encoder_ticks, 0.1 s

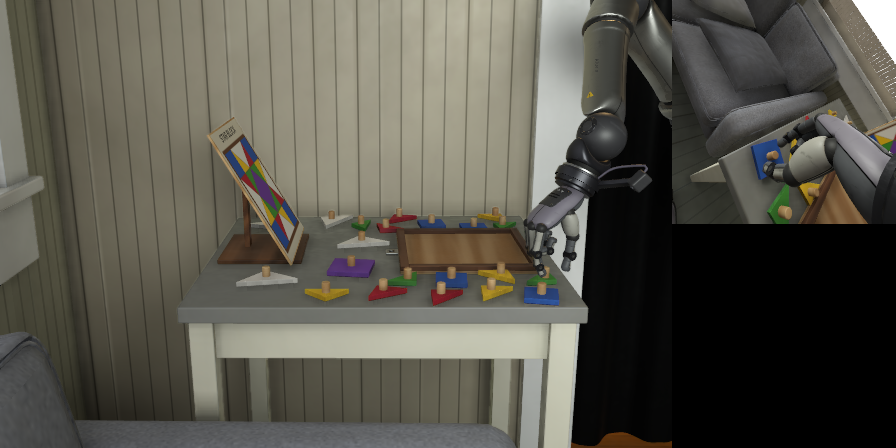R joints 145 -11 61 115 -89 -32 96, 321 203 52, -9 0 -100, 82 57 -7, 15, tips 13 20 104, 13 59 105, 5 36 63, -9 34 55. Torso joints 604. Base. Camera 342 1275 406, 27 -93 -27, -96 -27 -2
3695,1921,2742,3359,1031,1689,3139,15,13,20,104,13,59,105,5,36,63,-9,34,55,604,0,0,2048

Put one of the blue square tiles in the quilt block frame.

3703,1916,2733,3364,957,1668,3201,15,13,20,104,13,59,105,5,36,63,-9,33,55,604,0,0,2048
